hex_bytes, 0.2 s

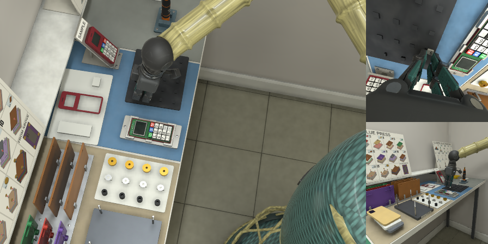R -48 1401 729, -19 98 1, -15 -2 -99, 13. Base. Camera 2245, 5 91 41, 100 -5 0

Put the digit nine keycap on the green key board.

926984722724771834EF6800800800
